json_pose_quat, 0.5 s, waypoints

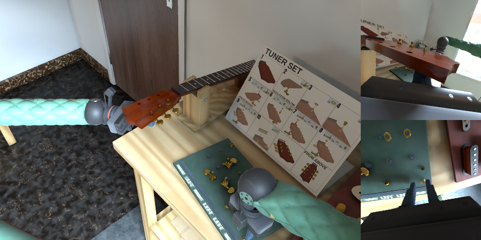R 530 -248 861, 0 1 -100, -50 -87 0, 25. L 676 126 973, 6 -99 16, -100 -7 0, 0. Base. Camera 73 -296 1719, 62 33 -71, 46 -89 -1
{"right": {"position": [0.530, -0.248, 0.861], "rotation": [0.003, -0.967, 0.257, 0.001], "gripper": 0.025}, "left": {"position": [0.676, 0.126, 0.973], "rotation": [0.520, 0.473, -0.444, 0.556], "gripper": 0.000}, "base": [0.000, 0.000, 0.000]}

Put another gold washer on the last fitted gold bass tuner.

{"right": {"position": [0.530, -0.247, 0.860], "rotation": [0.000, -0.967, 0.255, 0.001]}, "left": {"position": [0.676, 0.126, 0.976], "rotation": [0.523, 0.469, -0.440, 0.560]}, "base": [0.000, 0.000, -0.001]}
